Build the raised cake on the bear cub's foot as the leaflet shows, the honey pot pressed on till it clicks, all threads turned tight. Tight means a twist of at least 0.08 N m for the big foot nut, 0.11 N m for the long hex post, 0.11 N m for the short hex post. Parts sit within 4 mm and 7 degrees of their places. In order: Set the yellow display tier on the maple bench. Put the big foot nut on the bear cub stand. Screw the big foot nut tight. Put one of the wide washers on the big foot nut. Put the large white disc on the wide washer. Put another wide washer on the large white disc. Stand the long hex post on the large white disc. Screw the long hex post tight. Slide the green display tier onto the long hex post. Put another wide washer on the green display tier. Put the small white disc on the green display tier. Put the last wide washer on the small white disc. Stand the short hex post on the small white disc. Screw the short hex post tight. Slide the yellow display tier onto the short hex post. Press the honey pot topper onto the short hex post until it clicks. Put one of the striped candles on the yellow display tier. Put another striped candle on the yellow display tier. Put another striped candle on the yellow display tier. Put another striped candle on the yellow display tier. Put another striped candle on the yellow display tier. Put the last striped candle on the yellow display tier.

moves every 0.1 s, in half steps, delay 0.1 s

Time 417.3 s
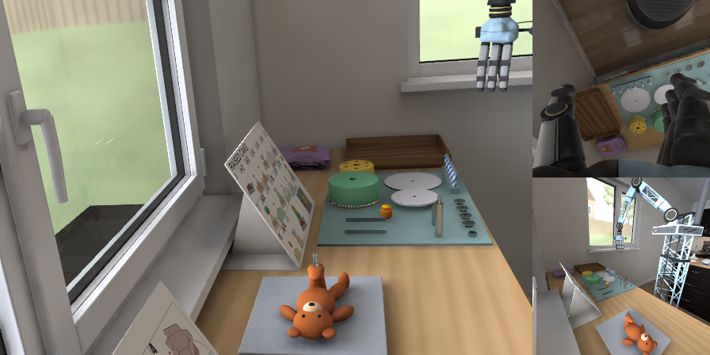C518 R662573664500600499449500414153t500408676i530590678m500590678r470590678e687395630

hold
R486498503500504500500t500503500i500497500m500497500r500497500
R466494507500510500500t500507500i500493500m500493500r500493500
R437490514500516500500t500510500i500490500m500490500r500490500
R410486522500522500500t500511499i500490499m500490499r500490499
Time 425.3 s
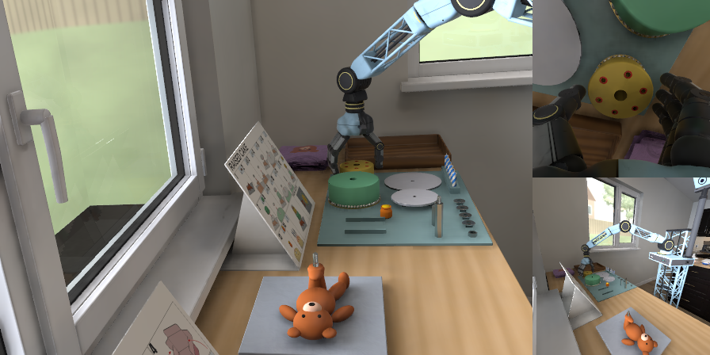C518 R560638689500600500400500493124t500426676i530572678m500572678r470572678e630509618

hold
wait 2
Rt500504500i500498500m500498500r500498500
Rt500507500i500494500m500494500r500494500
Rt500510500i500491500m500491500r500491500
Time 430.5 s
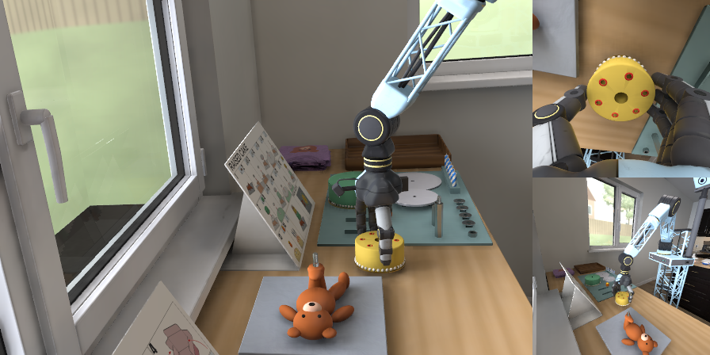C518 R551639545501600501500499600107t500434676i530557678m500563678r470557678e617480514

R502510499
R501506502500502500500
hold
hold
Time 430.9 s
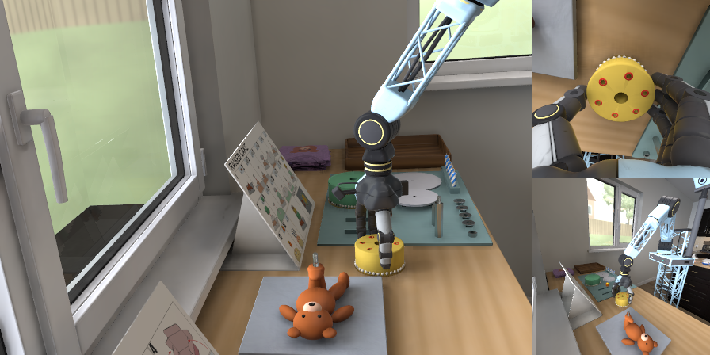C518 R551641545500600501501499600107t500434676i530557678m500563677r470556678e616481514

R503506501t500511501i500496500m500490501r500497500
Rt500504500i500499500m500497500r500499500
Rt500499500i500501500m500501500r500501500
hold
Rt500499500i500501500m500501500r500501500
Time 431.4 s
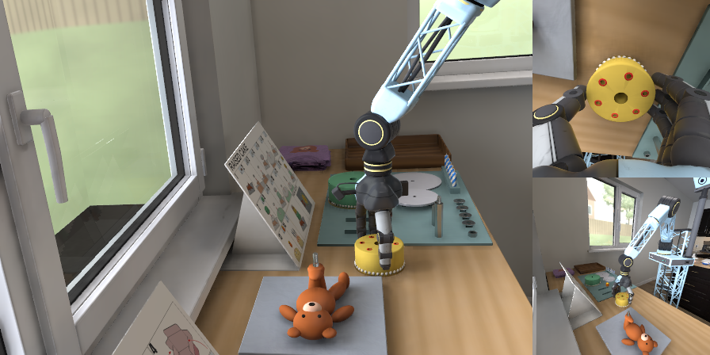C518 R551641545500600501501499600110t500432676i530558678m500565677r470557678e616481514

Ri500501500m500501500r500501500
R500500500t500497500i500504500m500503500r500504500
Rt500495500i500509500m500506500r500509500
Rt500492500i500511500m500508500r500512500
Rt500496500i500509500m500505501
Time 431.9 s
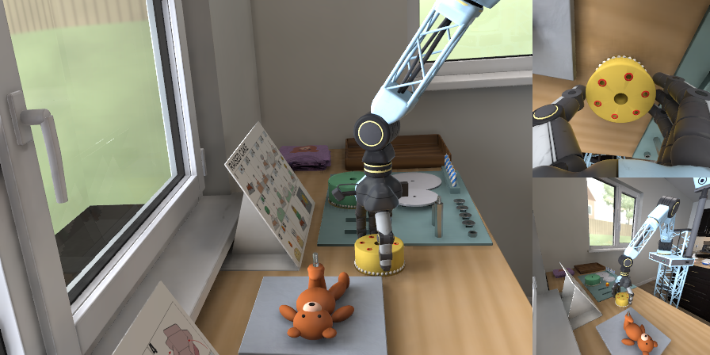C518 R551641545500600501501499600117t500429676i530564678m500569677r470563679e616481514

Rt500499500m500501500
Rm500498500
Rt500501500m500498500
hold
hold
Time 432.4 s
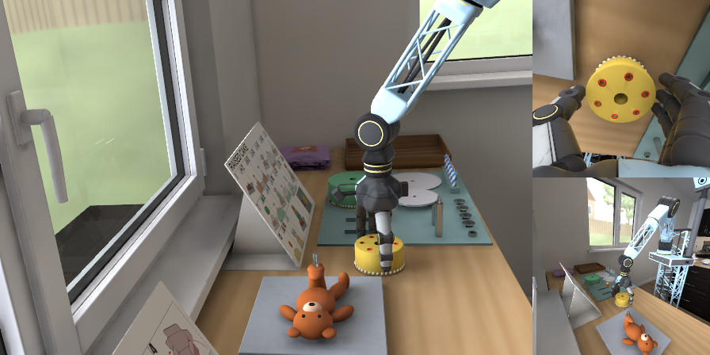C518 R551641545500600501501499600121t500427676i530570678m500571678r470570678e616481514

hold
R500480500
R503458501
R507436502500502500500
R515430505500508500500
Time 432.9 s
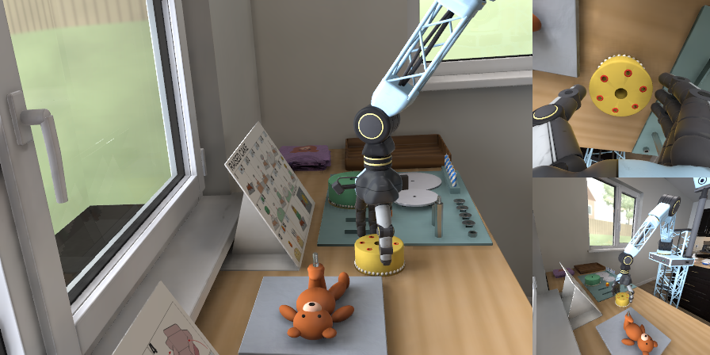C518 R552634545500600500502500600121t500427676i530570678m500571678r470570678e620476514

R535432514500520500500
R557440521502532499500
R570448526502538499500
R572456526502540499500
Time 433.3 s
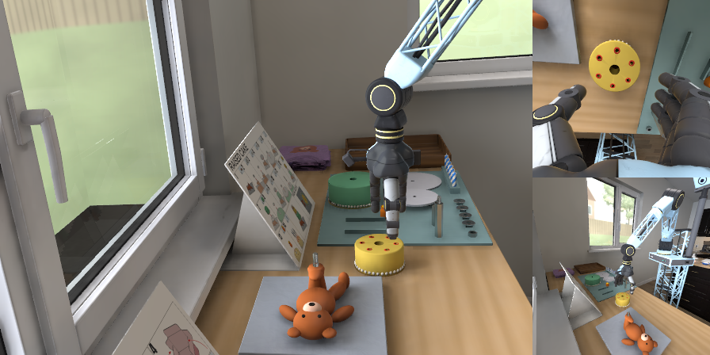C518 R562621549500600501521499598121t500427676i530570678m500571678r470570678e629465512

R573464528501540497500
R573472528501540497500
R573486528501540497500
R573496528501540497500e521484488
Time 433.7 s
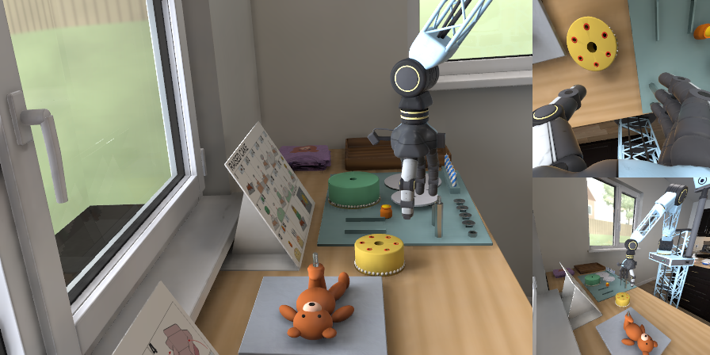C518 R577615554500600502549498587121t500427676i530570678m500571678r470570678e638457512

R570500526501540497500
R572504526501540497500
R573516528501540497500
R573530528501540497500
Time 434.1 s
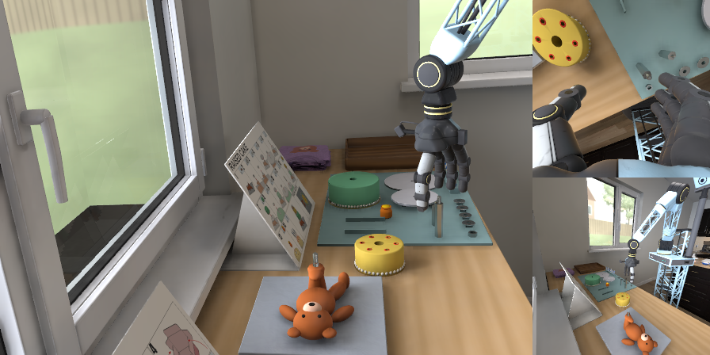C518 R592616560502600502572498570121t500427676i530570678m500571678r470570678e641454511

R570546526501540497500
R570558526501540497500
R570564526501538497500
R568566525501536497500
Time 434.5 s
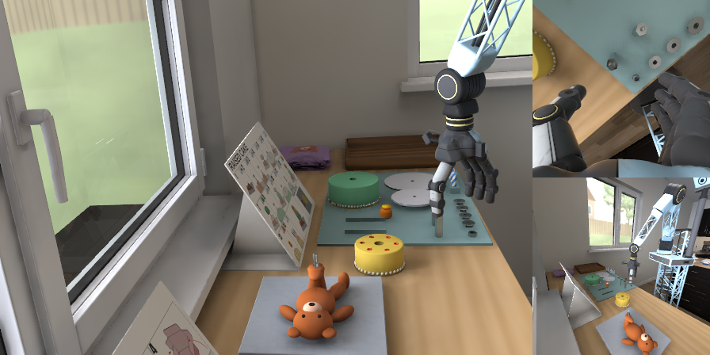C518 R606628565504600502589496546121t500427676i530570678m500571678r470570678e635458517

R548560518502526499500
R525550510500514500500
R510530503
hold
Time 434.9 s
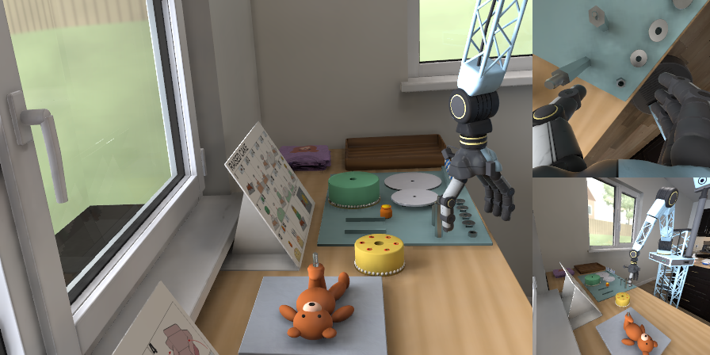C518 R613638568504600502594495534121t500427676i530570678m500571678r470570678e629462525

hold
hold
Rr500501500
Rt500497501i500509499m500503501r500509499
Rt500490502i500521496m500509501r500522496
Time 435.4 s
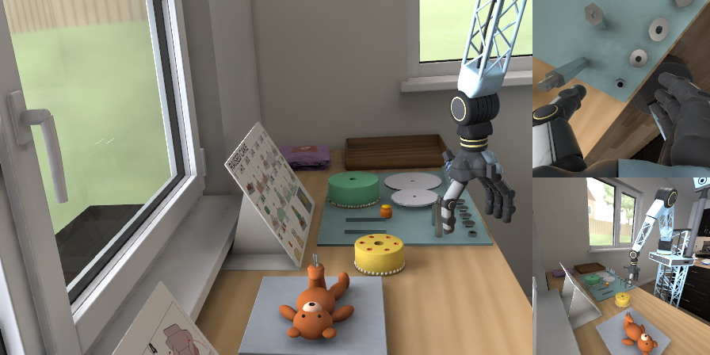C518 R613638568504600502594495535121t500427676i530570678m500571678r470570678e629462525

Rt500486502i500537490m500515501r500537490
Rt500488501i500543482m500516500r500543482
Ri500534482m500511499r500533482
Rt500494498
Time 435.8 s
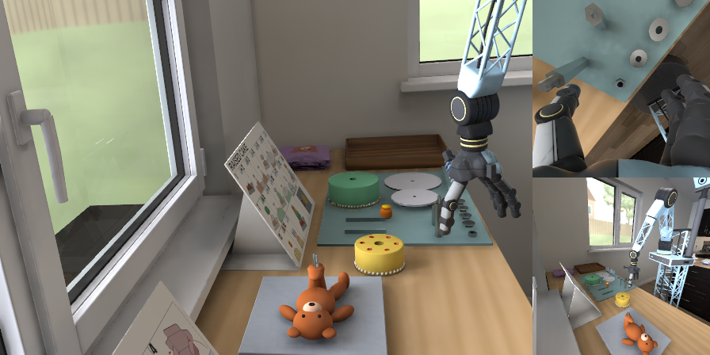C518 R613638568504600502594495535152t500413678i530612666m500588679r470613666e628462525

Rt500495499r500507494
Rt500496499
Rt500501499i500501499m500498500
Rt500506500m500495500
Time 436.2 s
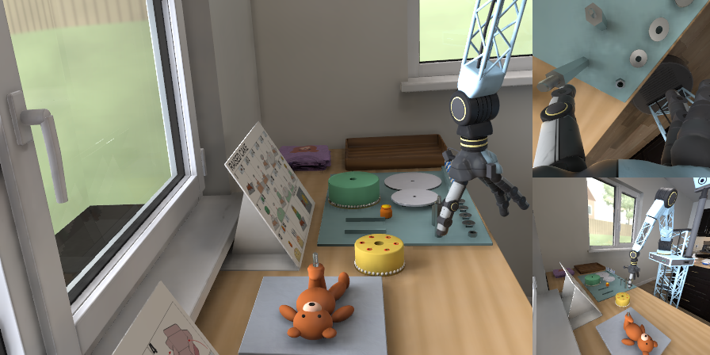C518 R613638568504600502594495535153t500407676i530624658m500591678r470624657e628462525

R500502500t500509499m500492500
Rt500510500m500490500
R501504502t500510500m500489500
Rt500509500m500489500
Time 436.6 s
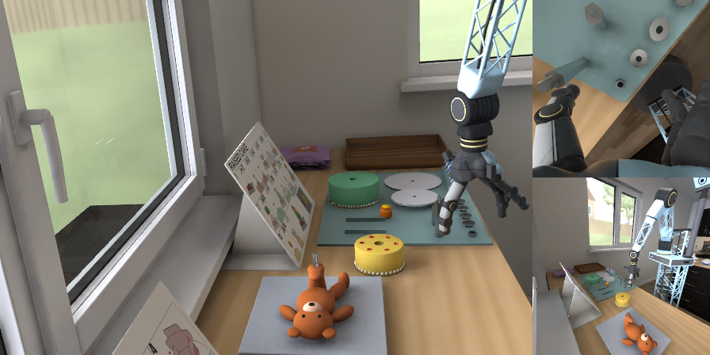C518 R613638568504600502594495535139t500418676i530625657m500580678r470624657e628463525

Rt500507500m500489500
R500502500t500506499m500489499
Rt500505500m500489500
Rt500506499m500489500
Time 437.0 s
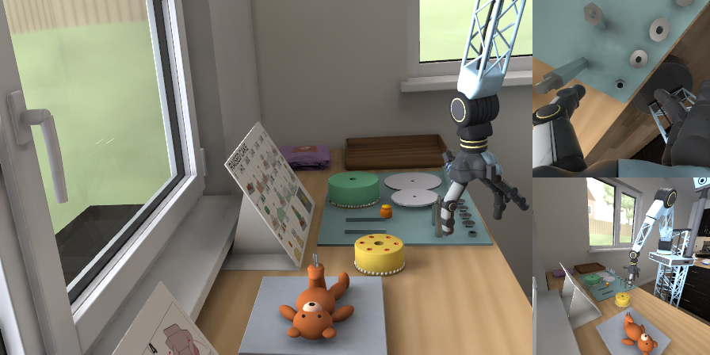C518 R613639568504600502594495535117t500427676i530625657m500566678r470624657e628463526

R500502500t500508499m500489500
Rt500508500m500488500
R501502502t500509500m500488500
R501502502t500509500m500488495
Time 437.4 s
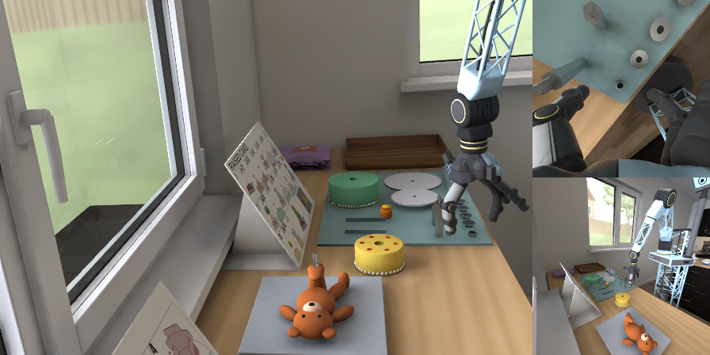C518 R613639568504600502594495535096t500434676i530625657m500553678r470624657e628463526

Rt500509500m500488490
R500502500t500509500m500489486
R500502500t500509500m500490487
Rt500509498m500490491
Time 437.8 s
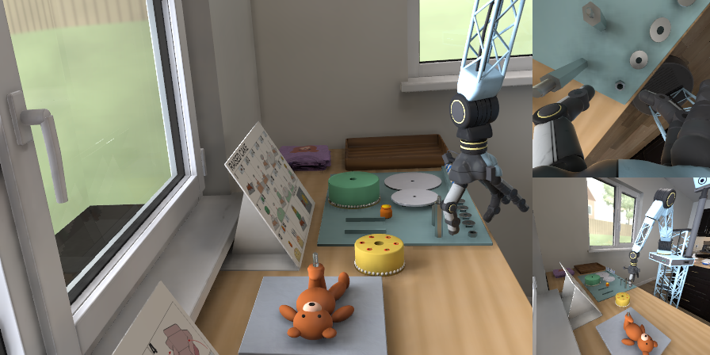C518 R613640568504600502594495535070t500444676i530625657m500537666r470624657e627463527

R500502500t500510494m500490496
R500502500t500511489m500492499
R500502500t500511485
R500502500t500511487
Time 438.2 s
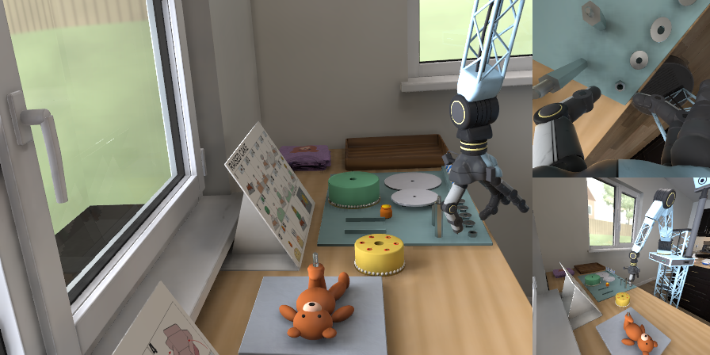C518 R613640568504600502594495535046t500457669i530625657m500526660r470624657e627464527

R500502500t500510492
R501502502t500508497
R501502502t500506500
Rt500494503m500499499
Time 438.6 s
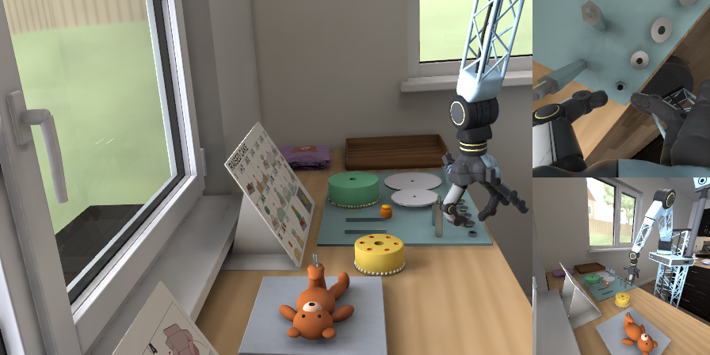C518 R613641568504600502594495535033t500469657i530625657m500525660r470624657e627464527

R500502500t500503500m500500499
R500504500
R503506501500502500500m500501500
R503512501
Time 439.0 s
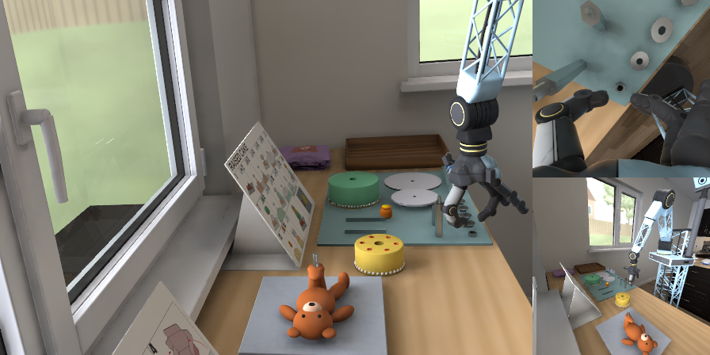C518 R613641568504600502594496535031t500470658i530625657m500525659r470624657e626465528

R501520502
R499530503t500501500
R500534500
R500528500e482522514
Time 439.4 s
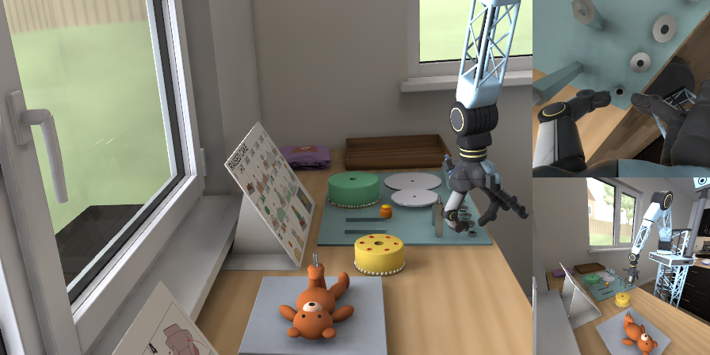C518 R613646569504600502594495534030t500472658i530625657m500525660r470624657e622468532

R500518500e488514507
R499508498e495506504
Re500500504
hold
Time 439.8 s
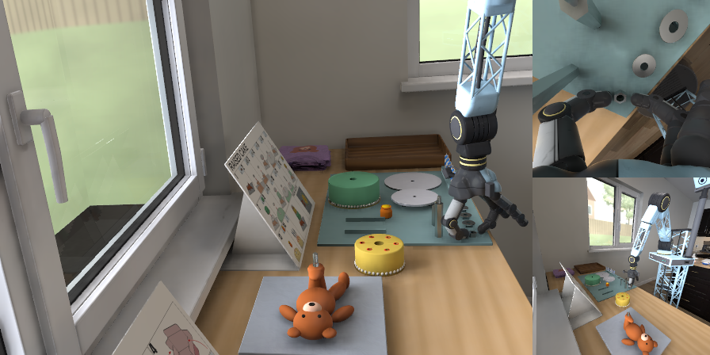C518 R613649569504600502594496534029t500473657i530625657m500525660r470624657e621470533

hold
Rt500503501m500497501
Rt500506501m500494501
Rt500509500m500490500
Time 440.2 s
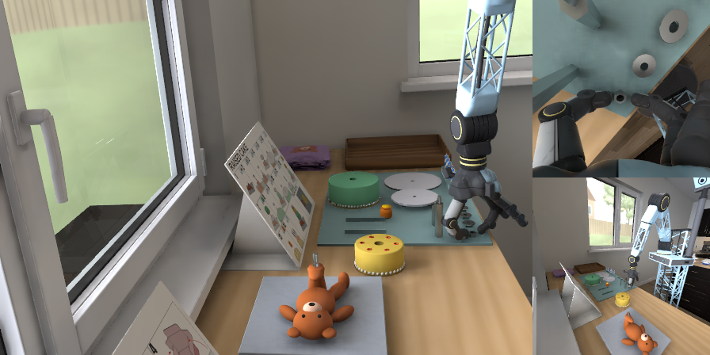C518 R613649569504600501594496534026t500474658i530625657m500523660r470624657e621470533

Rt500501500m500498499
Rt500502499i500495504m500496498r500495504
Rt500501499i500493506m500497498r500493506
R501500502t500502499i500493506r500492506
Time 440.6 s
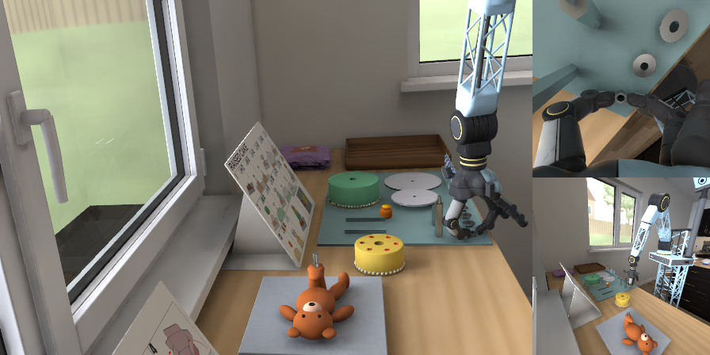C518 R613650569504600501594496534017t500478657i530621660m500518659r470621660e621470533

Rt500502499i500492506m500497499r500492506
Rt500503499i500492506m500497499r500492506
Ri500492506r500492505
Ri500492505r500492505
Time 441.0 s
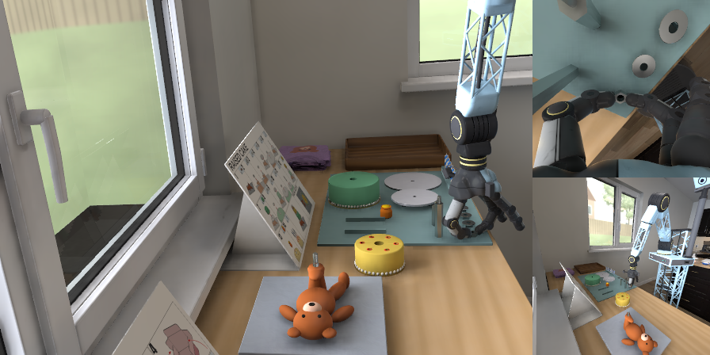C518 R613650569504600501594496534015t500479657i530612667m500517659r470611667e621470533

Ri500493505m500496499r500492505
Ri500495503r500494504
R500496500i500496502r500494504
R500488500t500503499i500499501
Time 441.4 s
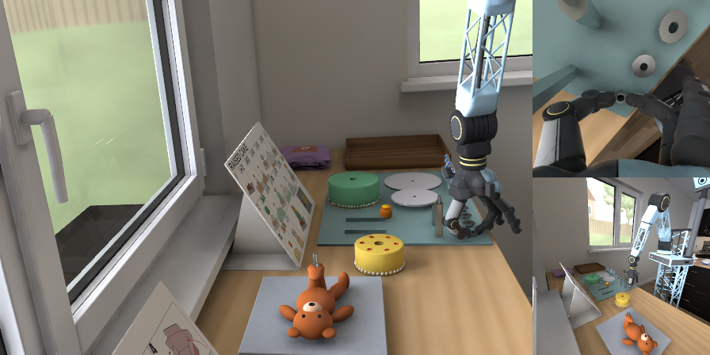C518 R613649569504600501594496534015t500479657i530605672m500517660r470603672e621470533

R499476498i500498501m500496498
R496462495500498500500
R480450486502492499500i500500499r500499500e533468453
R457438472502486499500i500499500e540466437
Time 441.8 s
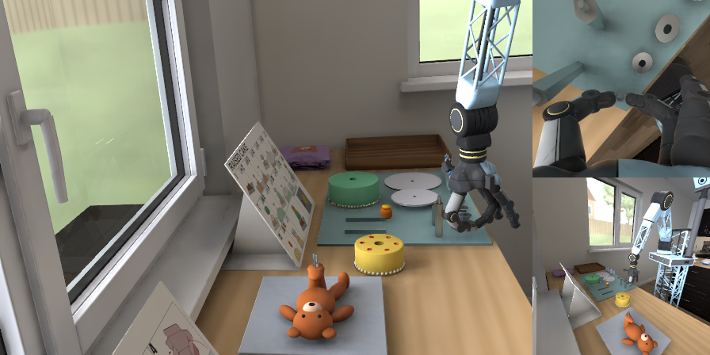C518 R612642567504600502593496536015t500479657i530603673m500517660r470600674e626465527

R437432458500480500500i500498501m500495498
R427432451500476500500
R425434450499476498500
R423434450499476498500
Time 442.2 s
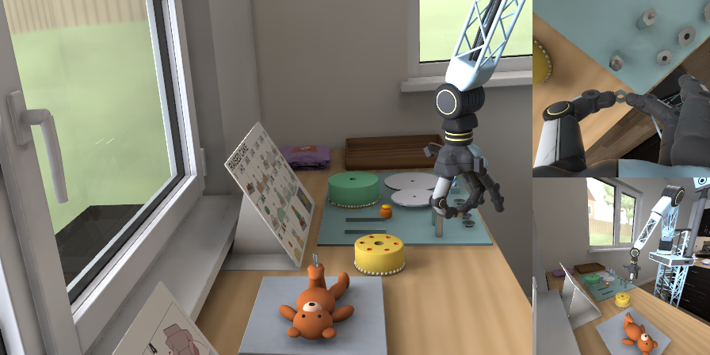C518 R598628558504600502586495550014t500479657i530601673m500517660r470600674e634460512

R420440449500474500500
R418452448500474500500
R414464443500472500500
R409478441500470500500
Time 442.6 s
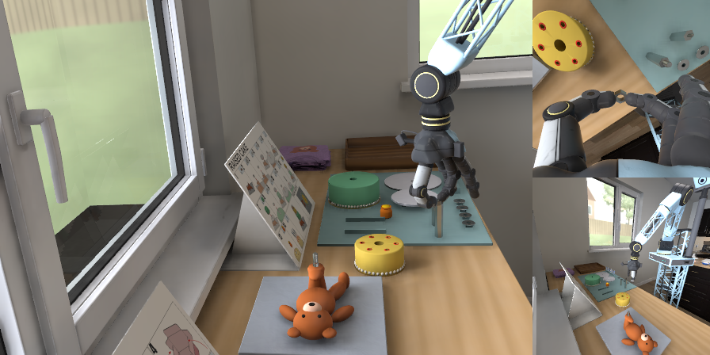C518 R581617547504600503576495565014t500479657i530601674m500517660r470600674e639459503

R408486439500470500500
R406490440500470500500
R408490439499470503500
R408488439499470503500
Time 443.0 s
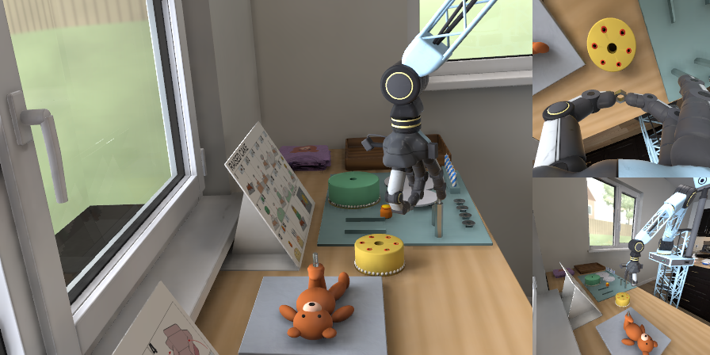C518 R561615535504600504560494580014t500479657i530601674m500517660r470600674e635465497

R408488439499470503500e475536480
R406488440498470501500
R406490440500470500500
R407490444501470502500
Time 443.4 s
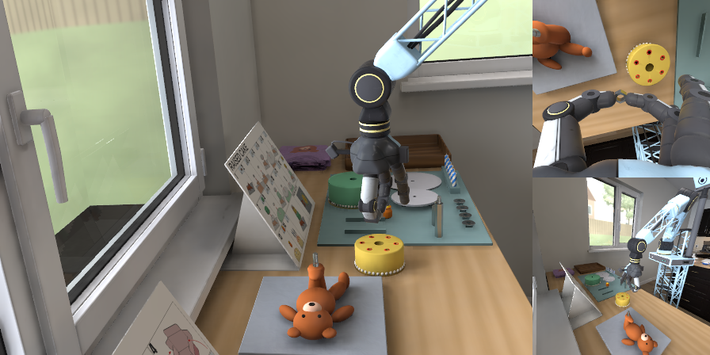C518 R542613522503600505541494591014t500479657i530601674m500517660r470600674e629473493

R408490439499470503500
R408488439499470503500
R409490441498472501500
R409492441498472501500
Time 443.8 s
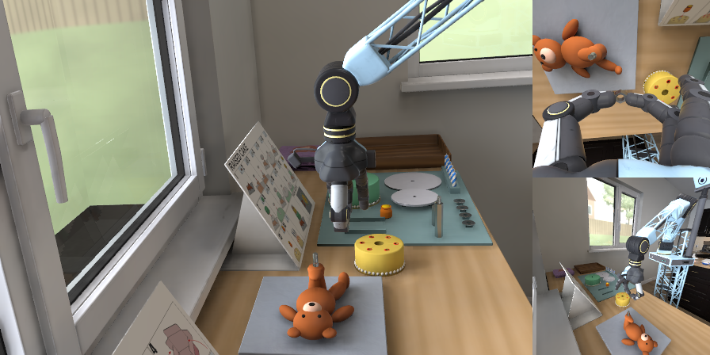C518 R523610509502600506520494598014t500479657i530601674m500517660r470600674e622484493

R424504452499476503500
R452522469499484503500
R478528487499492503500
hold
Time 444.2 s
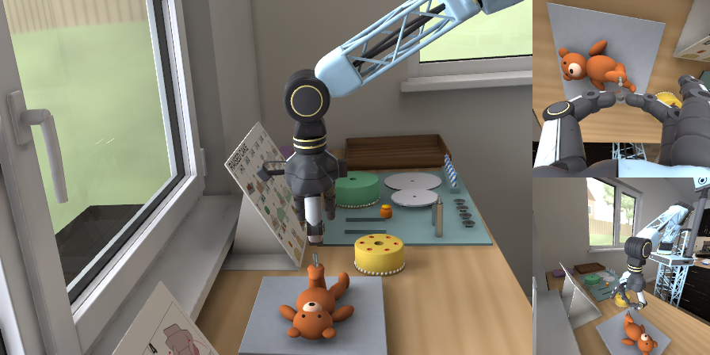C518 R512614502501600506508494600014t500479657i530601674m500517660r470600674e615494493

R500504500
hold
hold
hold
hold
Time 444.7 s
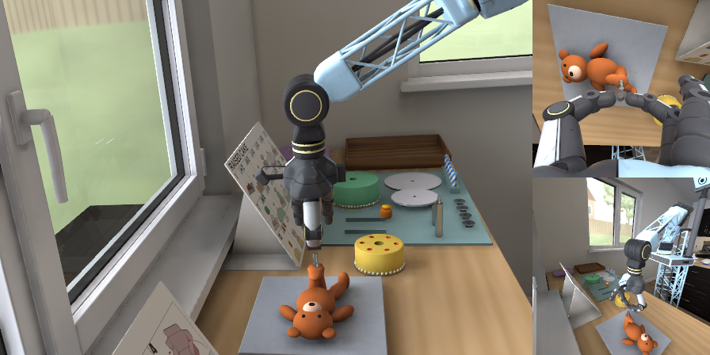C518 R511614502500600505508495600014t500479657i530601674m500517660r470600674e615494493

hold
R501510502498500501500
R501520504
R502526506
R501526504
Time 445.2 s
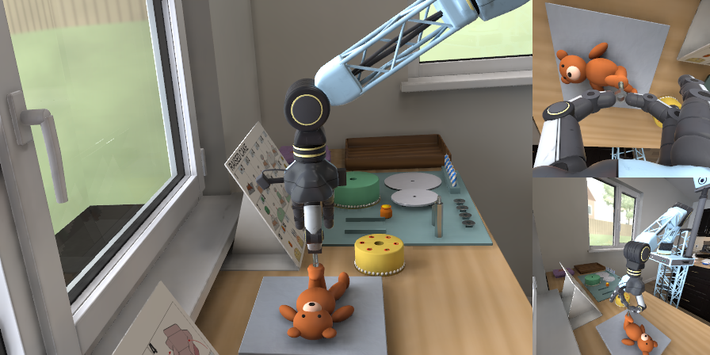C518 R512618502500600504508496600014t500479657i530601674m500517660r470600674e615495494

R501520502
R501514502
R501512502
R501514502
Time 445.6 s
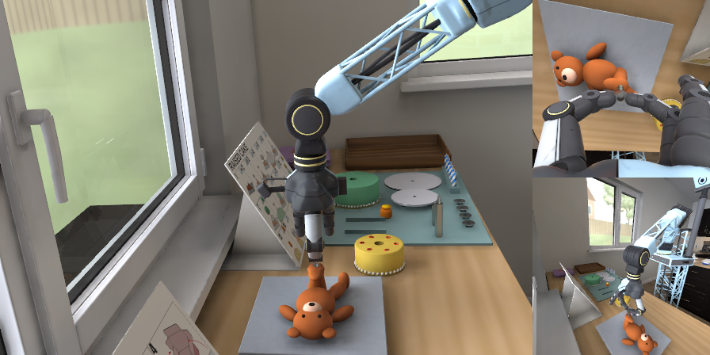C518 R512621502500600504508496600014t500479657i530601674m500517660r470600674e614497494

R501518502
R500520500
R500518500
R500512500
